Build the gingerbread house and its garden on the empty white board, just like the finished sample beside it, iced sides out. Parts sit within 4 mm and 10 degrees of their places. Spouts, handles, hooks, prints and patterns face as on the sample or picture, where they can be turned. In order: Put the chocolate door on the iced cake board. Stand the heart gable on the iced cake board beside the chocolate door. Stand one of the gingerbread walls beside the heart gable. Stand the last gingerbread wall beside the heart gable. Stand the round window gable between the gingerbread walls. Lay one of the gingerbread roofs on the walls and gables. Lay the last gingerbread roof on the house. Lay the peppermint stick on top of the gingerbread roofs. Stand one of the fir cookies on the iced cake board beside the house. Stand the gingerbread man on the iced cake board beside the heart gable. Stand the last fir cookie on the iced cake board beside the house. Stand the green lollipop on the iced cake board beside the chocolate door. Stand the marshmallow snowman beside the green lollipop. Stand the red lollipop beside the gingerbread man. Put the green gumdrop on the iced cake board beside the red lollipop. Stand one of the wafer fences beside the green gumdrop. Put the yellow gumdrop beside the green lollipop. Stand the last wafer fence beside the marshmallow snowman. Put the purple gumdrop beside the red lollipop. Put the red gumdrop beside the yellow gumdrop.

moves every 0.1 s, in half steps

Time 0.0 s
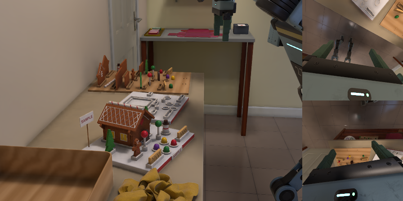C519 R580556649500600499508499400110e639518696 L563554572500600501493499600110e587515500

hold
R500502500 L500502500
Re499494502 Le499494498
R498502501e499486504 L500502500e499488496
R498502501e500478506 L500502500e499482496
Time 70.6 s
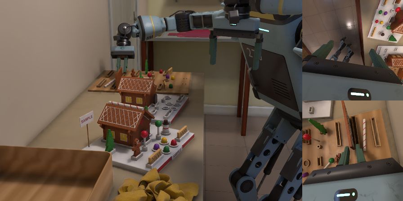C519 R463610658495578438400501509020e542556705 L556559491499600500415499552110e618518446

hold
R500502500
R500500500500500500480
R500500500
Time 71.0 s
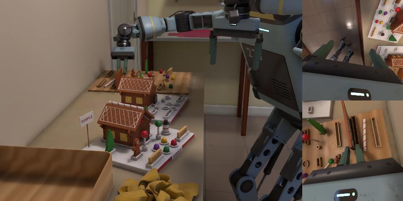C519 R463610658495578438400501509011e542556704 L556559491499600500415499552110e618518446

hold
hold
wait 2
R500484500
R501470498
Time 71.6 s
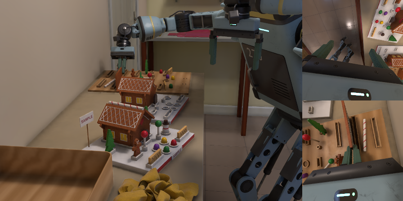C519 R463610658495578438400501509006e542556704 L556559491499600500415499552110e618518446

R506464490501502502500
R510468478501508504500
R518476455503520510500
R528484436502530514500
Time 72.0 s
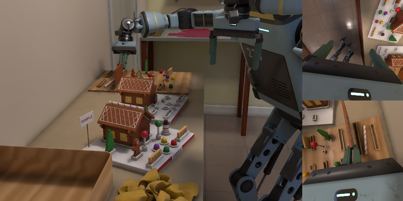C519 R465603653488579440401497516006e546553708 L556559491499600500415499552110e618518446

R530488431502534516500
R528490438504536515500
R525490441505536517500
R524490445507536517500
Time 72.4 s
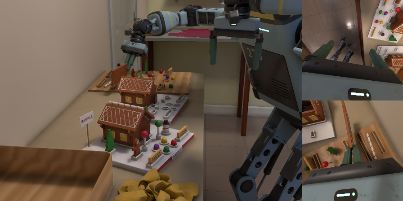C519 R471600639463578449410484540006e553550714 L556559491499600500415499552110e618518446

R525490449508536514500
R522492452508536514500
R520492453510536514500
R521492450513542515500
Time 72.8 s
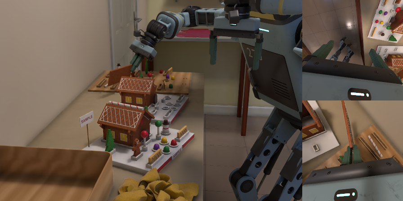C519 R477599628444576466425472560006e550551712 L556559491499600500415499552110e618518446

R528488444517550516500e421526435
R531486439519556517500e395516403
R532482439523558516500e381500367
R537484440525560514500e384488340
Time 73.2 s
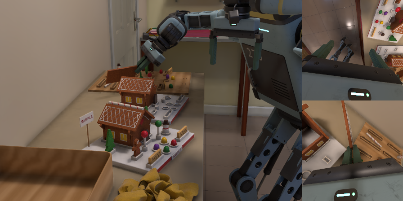C519 R484596616430571501456456578006e530555693 L556559491499600500415499552110e618518446

R539484441526556511500e401476328
R538488443524548506500e427438330
R537488446521544502500e453392328
R537484448521544502500e480378327
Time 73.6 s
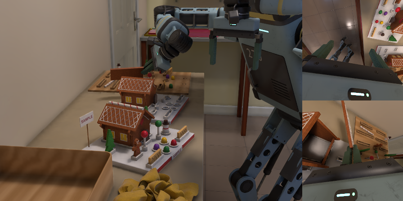C519 R492594604433564538488440579006e514542657 L556559491499600500415499552110e618518446

R543484440523546500500e503402322
R551484431522548498500e524428323
R551484429520542498500e537450344
R546486435516532498500e541470374
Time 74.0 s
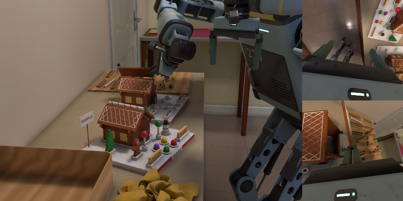C519 R502591590451555568513427567006e518525621 L556559491499600500415499552110e618518446

R532504453509520495500e534488409
R517518470503512497500e525496441
R505528482502506499500e517506458
R500526485e512508470
